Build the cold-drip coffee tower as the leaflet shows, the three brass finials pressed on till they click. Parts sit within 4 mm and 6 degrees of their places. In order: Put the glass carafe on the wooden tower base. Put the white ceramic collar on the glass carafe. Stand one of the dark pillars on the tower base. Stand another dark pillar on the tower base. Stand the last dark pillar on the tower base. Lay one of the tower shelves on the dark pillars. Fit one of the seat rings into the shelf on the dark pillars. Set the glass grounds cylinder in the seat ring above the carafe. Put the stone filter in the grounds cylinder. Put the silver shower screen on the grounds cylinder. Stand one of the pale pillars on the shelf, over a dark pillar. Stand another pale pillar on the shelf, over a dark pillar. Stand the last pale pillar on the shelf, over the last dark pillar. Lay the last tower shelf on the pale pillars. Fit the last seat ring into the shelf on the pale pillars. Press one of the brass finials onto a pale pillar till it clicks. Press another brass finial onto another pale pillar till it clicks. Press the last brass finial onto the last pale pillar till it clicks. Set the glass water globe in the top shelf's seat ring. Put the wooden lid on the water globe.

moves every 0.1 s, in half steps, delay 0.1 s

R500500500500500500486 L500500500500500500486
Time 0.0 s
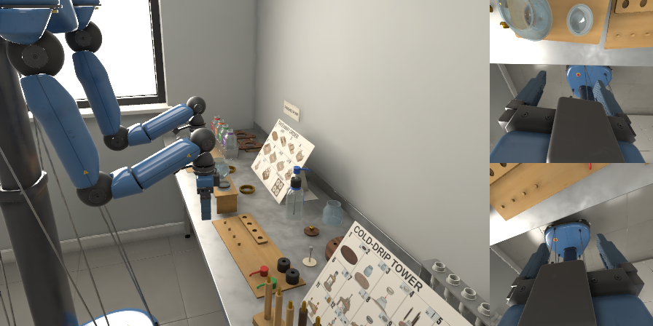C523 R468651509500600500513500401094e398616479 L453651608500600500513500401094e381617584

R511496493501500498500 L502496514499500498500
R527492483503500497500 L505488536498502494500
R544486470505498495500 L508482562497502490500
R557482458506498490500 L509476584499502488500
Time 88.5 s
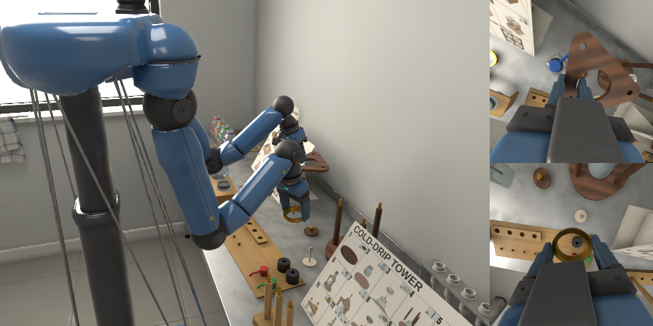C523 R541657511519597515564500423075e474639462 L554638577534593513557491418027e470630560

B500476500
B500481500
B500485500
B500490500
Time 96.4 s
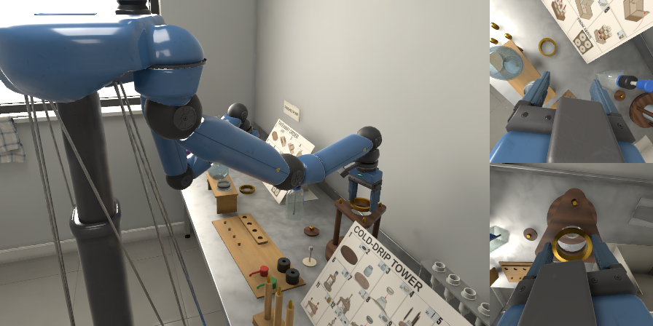C523 R597652520507600504553500415075e525602475 L508648611527590535586495449080e441640548

L404550504493472506500
L411558500492474508500
L422562493492476510500
L445558494494482508500
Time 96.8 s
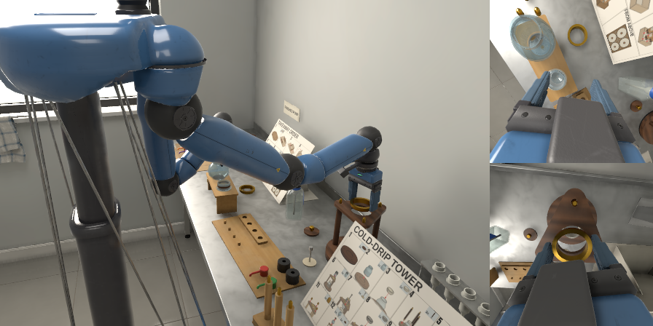C523 R596652520507600504553500415075e525602475 L486659612515593535595497469080e430641539

L466546494497490505500
L484526496499496502500
L496508499
L500500500
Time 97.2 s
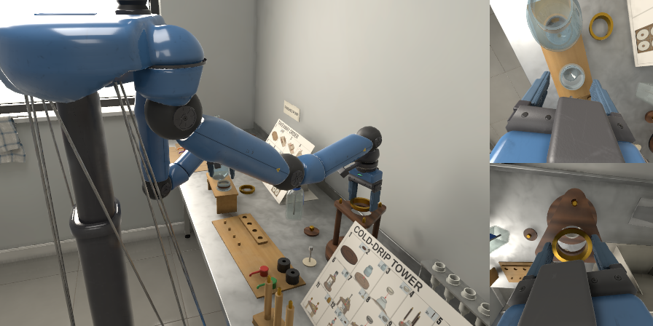C523 R597652520507600504553500415075e525602475 L478670611508594533597500477080e426641533

hold
R500500500 L500500500
R502510499 L504512501
R502520501 L509528502502500499500
R502522501 L509536502
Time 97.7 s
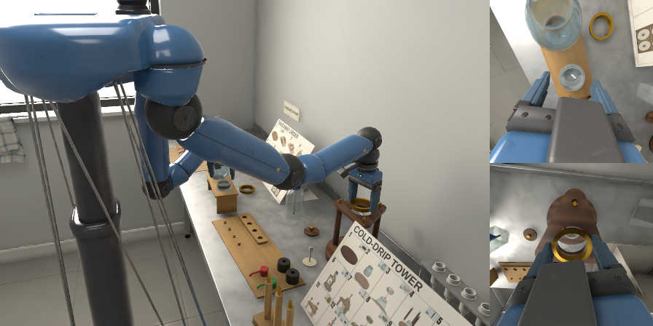C523 R597653520507600504553500415075e525602475 L478671611508594533597500477080e426641534

R500518500 L502536501
R498510499 L499530498
L499524498
L500512500
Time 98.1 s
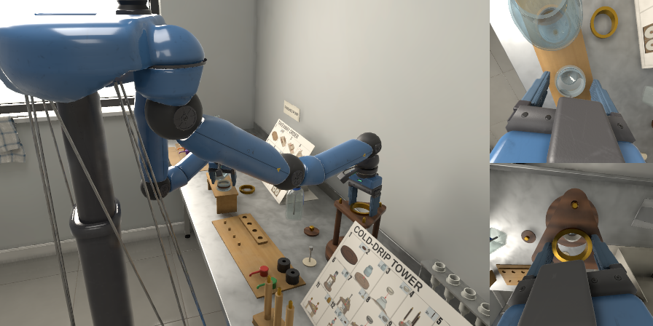C523 R597657520507600505553500415075e525602475 L479679612508594533597500477080e425641532

R500502500 L500504500
L500500500
hold
L500498500500500500460
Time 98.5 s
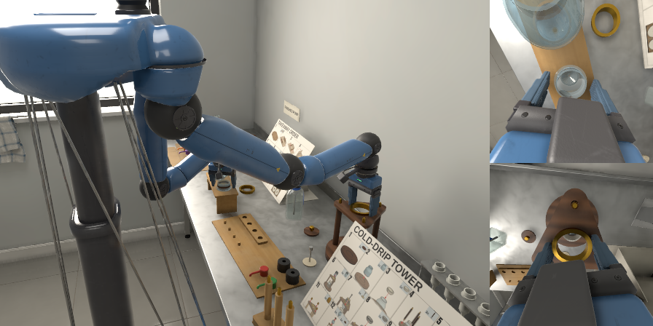C523 R597657520507600505553500415075e525602475 L479681611508594533597500477080e424641532

L500500500500500500460
L500500500500500500460
hold
L500500500500500500460
L500500500500500500460
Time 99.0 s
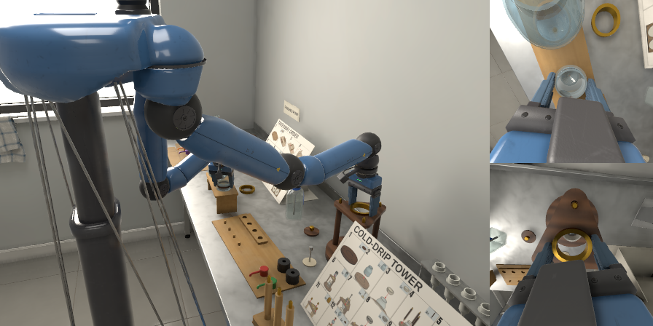C523 R597657520507600505553500415075e525602475 L479681611508594533597500477055e424641532

L500500500500500500490
L500500500500500500490
L500500500500500500490
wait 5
R500502500500500500513
hold
hold
hold
hold
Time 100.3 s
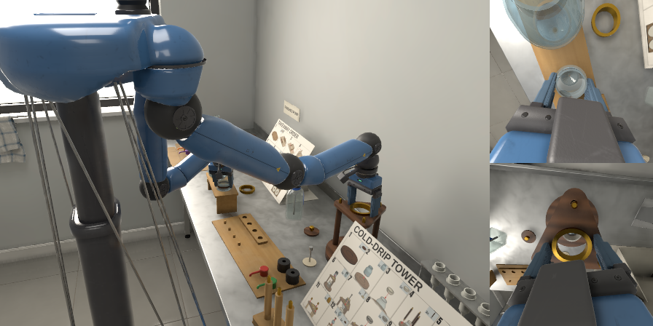C523 R597657520507600505553500415088e525602475 L479681611508594533597500477055e424641532

hold
R499494498 L500490500
R501476496502502499500 L500470500
R510458481503504497460 L501450502
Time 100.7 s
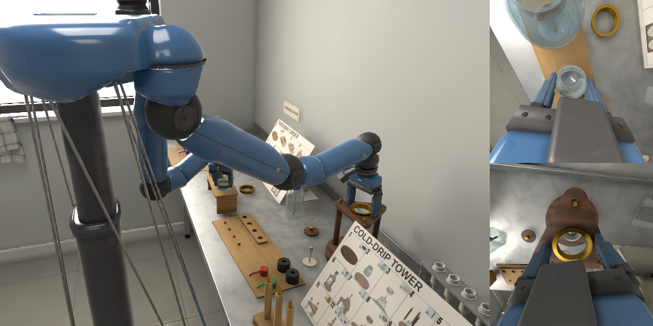C523 R597656520507600505553500415088e525602475 L479679611508594533597500477055e424641532

R519454454504510493460 L500442500
R525460429506514490460 L499440498
R524468415505516488500 L499440498
R516472411505516488500 L505438503502500499500
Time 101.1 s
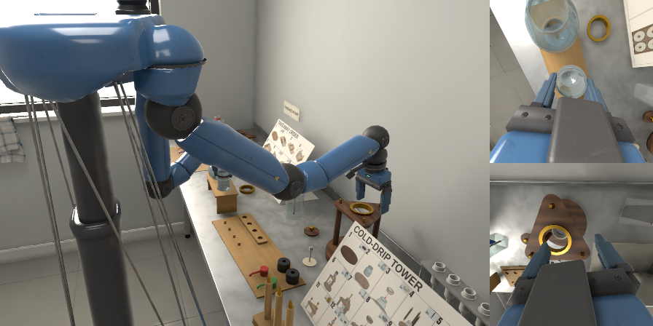C523 R601647508513599508546501411082e524606469 L479666612508594533597500477055e427641535

R510474411505516488460 L511432512505500497500
R504476412505516486500 L526424520510502491500
R497476416503516487500 L546416525515506488500
R493478425501514489500 L563414521517510485500
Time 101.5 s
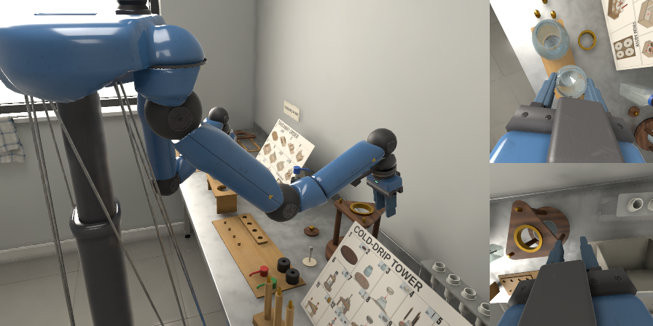C523 R603641488525596509535500406034e520615458 L484651615513591538597497476055e432641541

R491484442502510493500 L575418510515516486500
R493492465501506496500 L582426499513522486500
R498496486 L591434491512524489500
R499500496500500500500 L594444482510526491500
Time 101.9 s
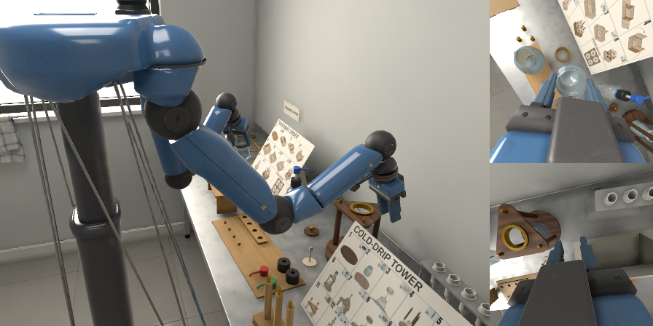C523 R601638478530595509528500404034e517620452 L501633616527585545592490463055e442640550

R500500500 L598454473508528492500
L598460464505528495500
L599464458503528497500
L598470454503526497500
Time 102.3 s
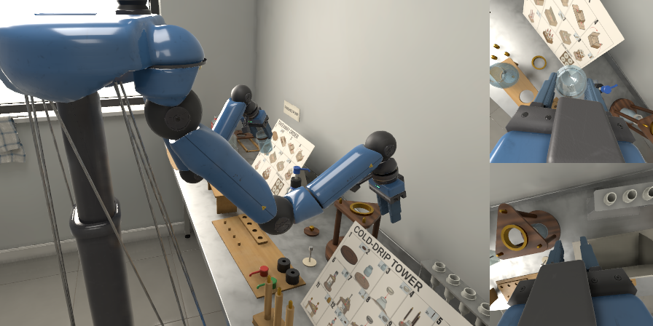C523 R601638477530595509528500404034e516621452 L523623609540581543582489444055e454637555

L595476451502526499500
L593480445501528502500
L590484440501528502500
L587488436501526502500
